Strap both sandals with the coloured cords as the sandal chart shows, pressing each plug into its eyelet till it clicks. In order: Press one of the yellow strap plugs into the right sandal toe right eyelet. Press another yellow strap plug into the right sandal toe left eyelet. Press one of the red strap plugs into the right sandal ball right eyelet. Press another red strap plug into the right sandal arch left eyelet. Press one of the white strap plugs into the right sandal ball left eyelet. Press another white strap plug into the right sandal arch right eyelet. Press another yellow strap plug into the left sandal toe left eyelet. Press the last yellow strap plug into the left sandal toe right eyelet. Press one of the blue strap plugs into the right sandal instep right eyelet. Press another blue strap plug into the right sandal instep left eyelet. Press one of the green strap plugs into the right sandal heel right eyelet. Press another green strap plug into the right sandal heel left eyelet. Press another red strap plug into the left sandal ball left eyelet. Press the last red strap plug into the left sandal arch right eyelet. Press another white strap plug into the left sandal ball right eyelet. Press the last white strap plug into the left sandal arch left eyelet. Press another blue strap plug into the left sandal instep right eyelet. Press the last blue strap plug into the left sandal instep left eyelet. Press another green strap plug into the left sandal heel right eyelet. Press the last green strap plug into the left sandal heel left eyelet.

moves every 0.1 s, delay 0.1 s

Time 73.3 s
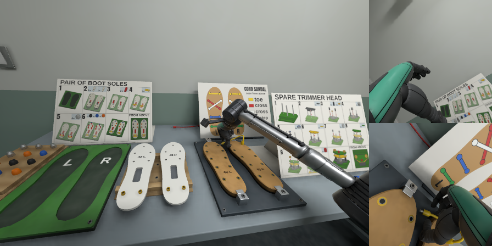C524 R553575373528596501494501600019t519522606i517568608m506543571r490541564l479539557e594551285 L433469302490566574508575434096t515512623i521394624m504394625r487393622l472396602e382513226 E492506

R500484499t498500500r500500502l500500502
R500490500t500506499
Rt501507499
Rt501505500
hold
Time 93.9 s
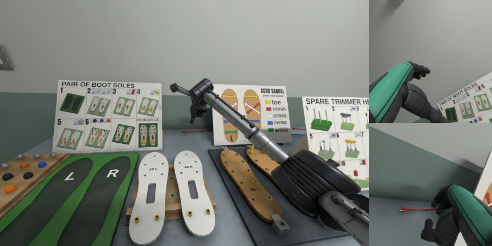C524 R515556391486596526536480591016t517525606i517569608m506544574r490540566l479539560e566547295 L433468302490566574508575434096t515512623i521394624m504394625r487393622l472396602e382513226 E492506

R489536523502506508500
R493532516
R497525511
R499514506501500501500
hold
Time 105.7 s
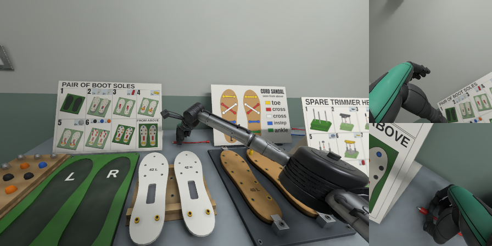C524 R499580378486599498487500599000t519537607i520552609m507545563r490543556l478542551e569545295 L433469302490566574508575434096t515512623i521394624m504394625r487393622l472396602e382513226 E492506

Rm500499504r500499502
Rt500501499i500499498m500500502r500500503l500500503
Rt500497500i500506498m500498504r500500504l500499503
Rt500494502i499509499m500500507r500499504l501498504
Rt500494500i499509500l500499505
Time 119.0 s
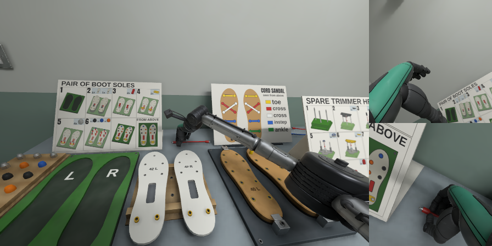C524 R497581376476597497488500599000t518536606i519556608m506544574r490540566l479539560e573547294 L433468302490566574508575434096t515512623i521394624m504394625r487393622l472396602e382513226 E492506

Rt500502498i501496498
Rt501510494i502490493m500500497r500500498l500500498
Rt502517490i503484489r500500497l501500497
R500499499t501514492i502487491m500500497
R500496500t500508496i501492496m500500497r500500497l501501497
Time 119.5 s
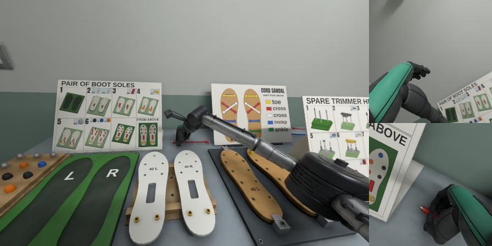C524 R497581376476597497488500599000t518538605i519553607m506544571r490540564l479539557e573547293 L433468302490566574508575434096t515512623i521394624m504394625r487393622l472396602e382513226 E492506

R500493499t501507497i501493497m500500497r500500497
R500491497m500500497l500500498
R501491495i502492496m500500497r500500497l500500498
R501493496t501508496m500500497l500500498
Rm500500497r500501497l500501498
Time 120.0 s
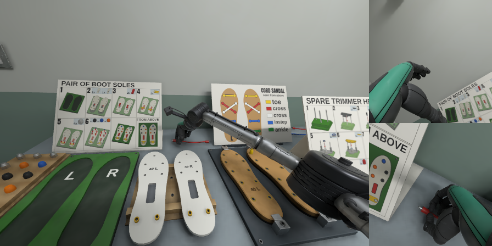C524 R497578375476597497488500599000t519537606i522553608m506544567r490540560l479540554e574546293 L433468302490566574508575434096t515512623i521394624m504394625r487393622l472396602e382513226 E492506

Rm500500497l500501498
Rr500501498
Rm500501498r500501499
hold
R502493500
R506482500r499501499l500501499
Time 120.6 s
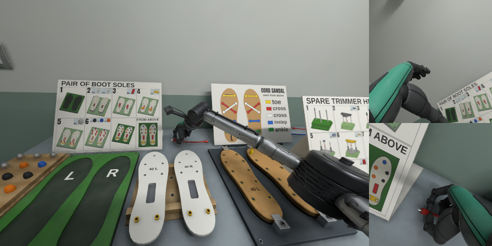C524 R497577374476597497488500599000t518537606i524553608m506545563r490541557l478541552e574546293 L433468302490566574508575434096t515512623i521394624m504394625r487393622l472396602e382513226 E492506

R512468501
R516456502
R518450502
R518449502500499499500e502475499
R516449499501498497500e501473498
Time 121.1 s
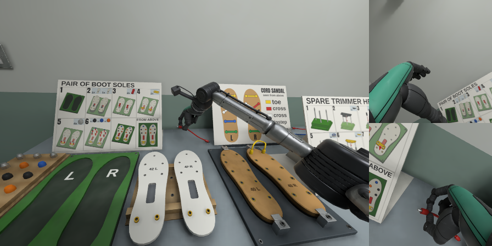C524 R504558375476597497488500599000t518537606i524553608m506545563r490542556l478542551e576540293 L433468302490566574508575434096t515512623i521394624m504394625r487393622l472396602e382513226 E492506

R513449494504496494500e501474497
R509454488506494491500
R505460484508493488500
R502466482509492487500
R501468481509491487500
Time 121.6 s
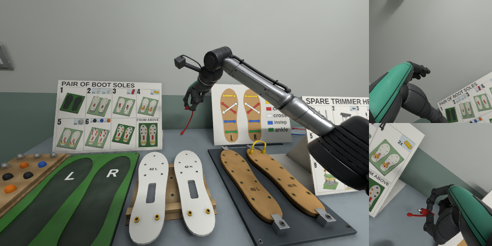C524 R510535371490599505479493597000t518537606i524553608m506545563r490542556l478542551e576528292 L433468302490566574508575434096t515512623i521394624m504394625r487393622l472396602e382513226 E492506

R502469481509491486500t501511494i497491494r500501500
R502468481509491486500t501510495
R502470482509491487500t501511494i498489493
R502472483508492488500i502490494r500501499e505483493
R501477485507493490500t502508496i502491495
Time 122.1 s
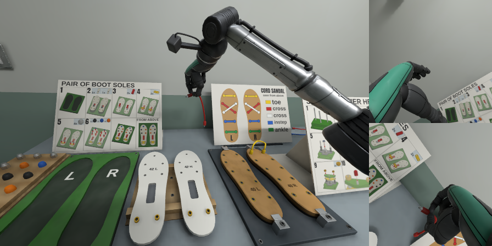C524 R512519362511597522460484590000t516538606i520553608m507545563r490543556l478542551e578520290 L433468302490566574508575434096t515512623i521394624m504394625r487393622l472396602e382513226 E492506

R500481488505495492500
R500488493503497495500
R500494497t502509496
R500499499500499499500
hold
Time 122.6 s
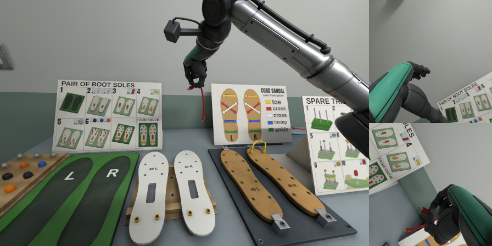C524 R512512358520594529453483587000t516537606i519553608m507545563r490543555l478542551e579514288 L433468302490566574508575434096t515512623i521394624m504394625r487393622l472396602e382513226 E492506

Rt502509495
hold
B499501497
B496503485
B491506467
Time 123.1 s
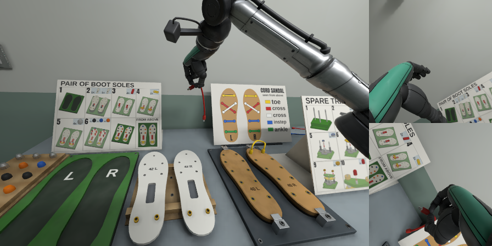C524 R512512358520594529453483586000t516537606i519553608m507545563r490543555l478542551e578514288 L433468302490566574508575434096t515512623i521394624m504394625r487393622l472396602e382513226 E492506

B486509451
R502498498501500500500 B484512441
B484512439
B485511445
B488508458
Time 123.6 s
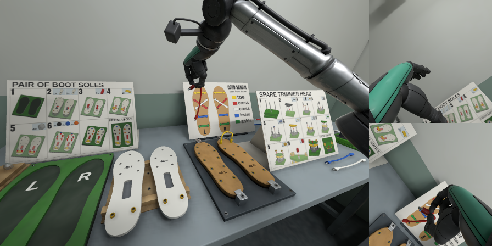C524 R513512358520593530453483586000t516537606i519553608m507545563r490543555l478542551e577514290 L433468302490566575508575435096t515512623i521394624m504394625r487393622l472396602e382513225 E492506

B494504476
hold
hold
hold
hold
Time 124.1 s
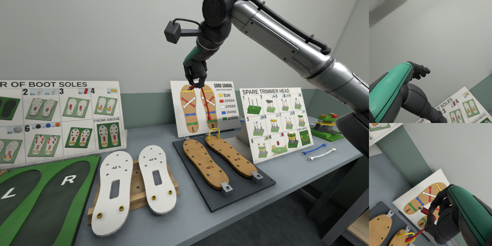C524 R513513358520593529453483586000t516537606i519553608m507545563r490543555l478542551e579514287 L433468302490566574508575434096t515512623i521394624m504394625r487393622l472396602e382513226 E492506

hold
hold
R500500500
hold
hold
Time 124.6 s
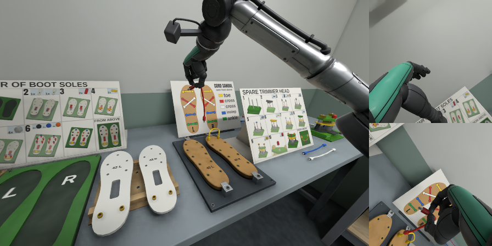C524 R512512358520593529453483586000t516537606i519553608m507545563r490543555l478542551e579514287 L433468302490566574508575434096t515512623i521394624m504394625r487393622l472396602e382513226 E492506

hold
hold
hold
hold
R501506497502498497500
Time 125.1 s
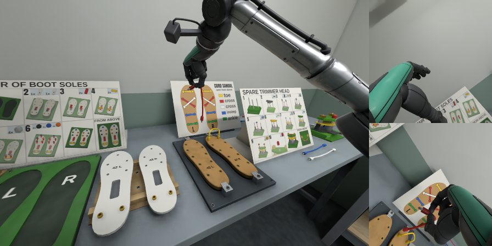C524 R512512358520593530453483586000t516537606i519553608m507545563r490543555l478542551e579514288 L433468302490566574508575434096t515512623i521394624m504394625r487393622l472396602e382513226 E492506

R502513493505495493500
R503520490508493489500
R503522488509492486500t502510495i502490494
R503525487510491485500t503512494i503489493
R503526486510491485500t503514492i503487491
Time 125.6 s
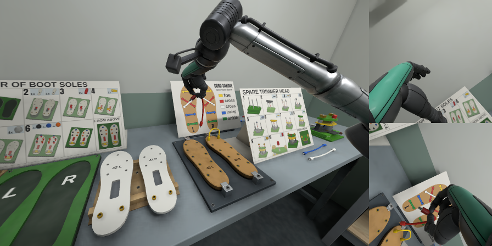C524 R514521354532585543441482579000t516537606i519553608m507545563r490543555l478542551e585518287 L433468302490566574508575434096t515512623i521394624m504394625r487393622l472396602e382513226 E492506

R504526486510491486500t503516491i503486490
R504527488509491486500t504517490i504484489
R509531491509491486500t504519488i504483487e519510492
R515536495508492487500e524513489
R524539505505495492500t503515491i503486490e527519487
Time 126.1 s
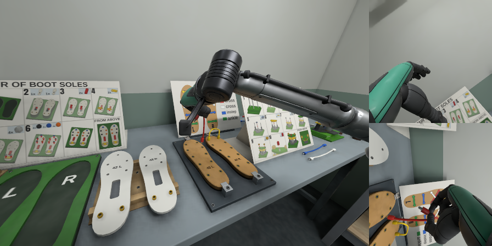C524 R517535349543566562425487565000t516538606i519552608m507545563r490543555l478542551e594524284 L433468302491566574508575434096t515512623i521394624m504394625r487393622l472396602e382513226 E492506

R532538515502498497500t503512493i503488492e529521484
R538533524t502509495i502491494e528519482
R541527529e524514482
R542523532
R541521532
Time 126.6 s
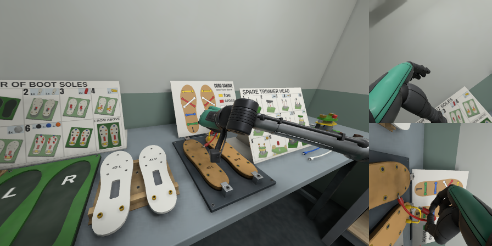C524 R535552359544561566423489562000t516538606i519553608m507545563r490543555l478542551e607533276 L433468302490566574508575434096t515512623i521394624m504394625r487393622l472396602e382513226 E492506

R539521530
R535520527t502511494i502489493
R528516521t503513493i503488492
R520512516t502511494i502489493
R511506509t502510495i501490494
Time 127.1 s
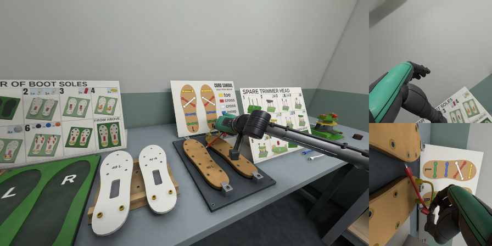C524 R554562374544562565423489562000t516538606i519552608m507545563r490543555l478542551e613538270 L433468302490566574508575434096t515512623i521394624m504394625r487393622l472396602e382513226 E492506

Rt502509495i502491494
hold
R500499499
hold
hold
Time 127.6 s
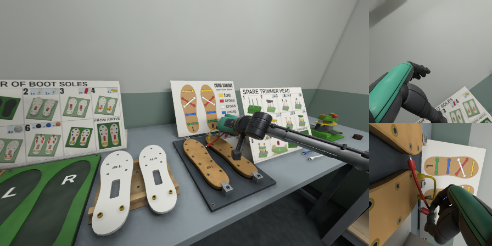C524 R555563375544562566423489562000t516538606i519553608m507545563r490543555l478542551e614539270 L433468302490566574508575434096t515512623i521394624m504394625r487393622l472396602e382513226 E492506

R500501499502499497500
R499502499503498495500
R499504498504497493500
R498504498505497491500
R499505498505497492500
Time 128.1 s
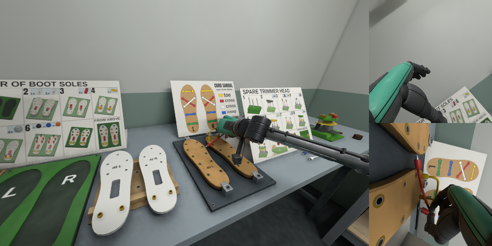C524 R555564374546555570420492559000t516538606i519553608m507545563r490543555l478542551e614539269 L433468302490566574508575434096t515512623i521394624m504394625r487393622l472396602e382513226 E492506

R499504499503498494500e501498499
R500504499502499497500
R499503499
R500503499500500500500
R499503498t502510495i502490494
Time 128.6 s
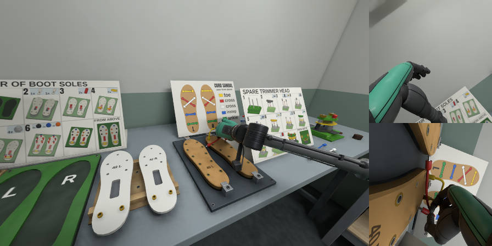C524 R554565374548548573418495557000t516537606i519553608m507545563r490543555l478542551e614539269 L433468302490566574508575434096t515512623i521394624m504394625r487393622l472396602e382513226 E492506

R499503497t503512493i503488492
R499504496t503514492i503487491
R498504495t503516491i503485490
R497502495t504517489i504484488
R497502495t504519488i504482487
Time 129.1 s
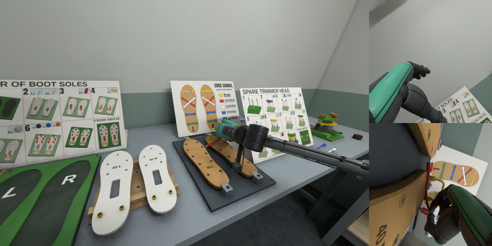C524 R554565373548548573418495557000t516538607i519553608m507545563r490543555l478542551e615540268 L433468302490566574508575434096t515512623i521394624m504394625r487393622l472396602e382513226 E492506

R496503494
R496503494
R496503494i504482486
R497503495t504519487
hold
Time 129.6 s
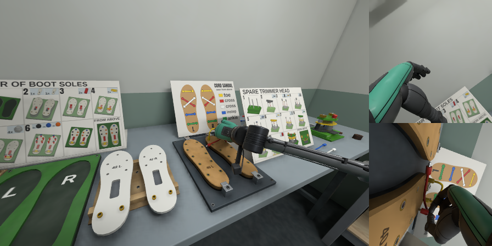C524 R553565371548548573418495557000t516538607i519552609m507545563r490543555l478542551e615540268 L433468302490566574508575434096t515512623i521394624m504394625r487393622l472396602e382513226 E492506

hold
R498503498
hold
hold
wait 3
R498505498
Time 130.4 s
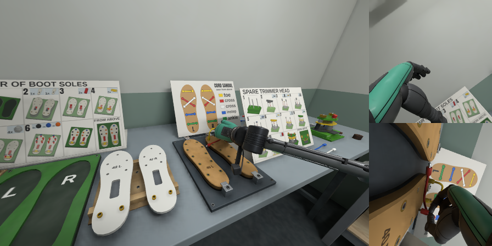C524 R553565371549548573418495557000t516538607i519552609m507545563r490543555l478542551e615540268 L433468302490566574508575434096t515512623i521394624m504394625r487393622l472396602e382513226 E492506

R499507498
R499509497
R499511497
R498512498
R499514498
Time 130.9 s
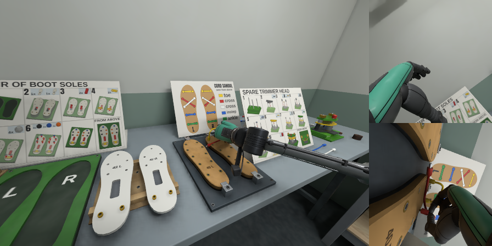C524 R553566371548547574418495557000t516538607i519553609m507545563r490543555l478542551e615540268 L433468302490566575508575435096t515512623i521394624m504394625r487393622l472396602e382513226 E492506

hold
hold
R498513499
hold
hold
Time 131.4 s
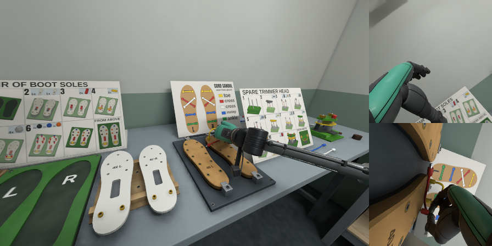C524 R553566371548547574418494557000t516538607i519553608m507545563r490543555l478542551e615540269 L433468302490566575508575435096t515512623i521394624m504394625r487393622l472396602e382513227 E492506

R499510500
R499508502
hold
R499510501
R499511500
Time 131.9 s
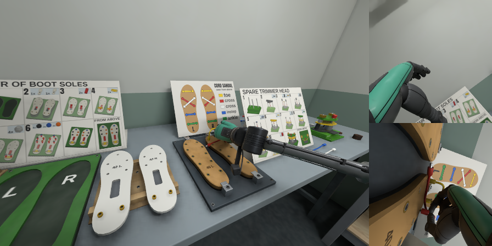C524 R553566371548548573418495557000t516538607i519552608m507545563r490543555l478542551e615540269 L433468302490566574508575434096t515512623i521394624m504394625r487393622l472396602e382513226 E492506

R499512499
R499513499
R499511498
hold
hold
R499505499
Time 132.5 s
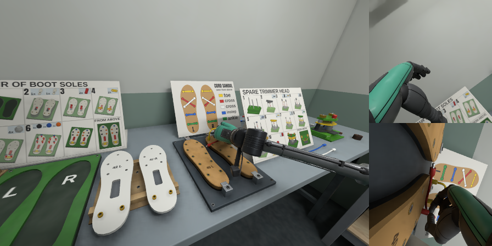C524 R553567371548547574418495557000t516538607i519553608m507545563r490543555l478542551e615541269 L433468302490566575508575435096t515512623i521394624m504394625r487393622l472396602e382513226 E492506

R500500499i504482487
R500499499t504514491i503488491m500500502r500499502l500499501
R500499499t502503497i500500497m500499504r500498507l501498505
Rt502495501i499508499m500499509l501499506
Rt502493501i499509499m500499506r500498508l501498507
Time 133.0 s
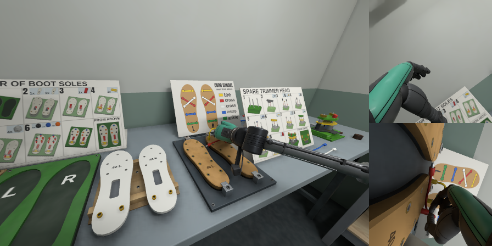C524 R553567371548548573418496557000t516538606i519554608m507544565r490541560l478540554e615540268 L433467302490566574508575434096t515512623i521394624m504394625r487393622l472396602e382513226 E492506

Rt502492502i499509500
Rt500496500i499504501m500500502
Rt500500499i500501501m500500502l500500501
Rt500498499i500502500m500500502
R499498498t499495500i499505499m500500502
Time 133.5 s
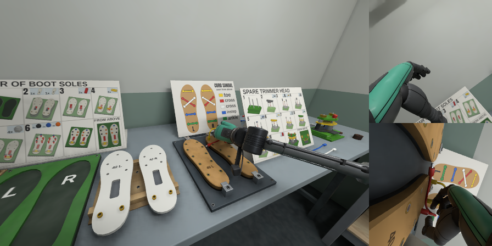C524 R553567371548548573418495557007t518531607i518563608m507543572r490540566l479539559e615540268 L433468302490566574508575434096t515512623i521394624m504394625r487393622l472396602e382513226 E492506

R497495496i499505500m500500502
R496489493t499497500
R495483492
R495476495498501501500
R494473497495504503500
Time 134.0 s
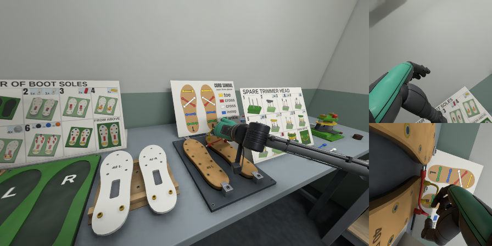C524 R551562368548549573418495557015t517526607i517568608m507543574r490540566l478539559e615539268 L433468302490566574508575434096t515512623i521394624m504394625r487393622l472396602e382513226 E492506

R490477498492507505500e487484513
R487484497489509507500e484485516
R487490497488510507500
R488494497488510507500
R490494498491508506500
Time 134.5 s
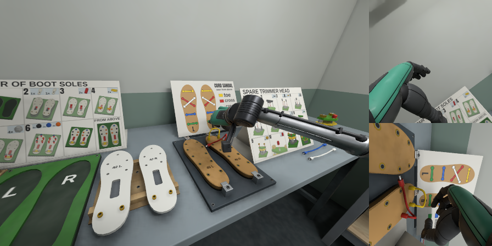C524 R545553366551566554428498570015t517526607i517568608m507543574r490540566l478539559e607532276 L433468302490566574508575434096t515512623i521394624m504394625r487393622l472396602e382513226 E492506

R492496497493506505500
hold
hold
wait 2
R500500500
R499501499500502501500
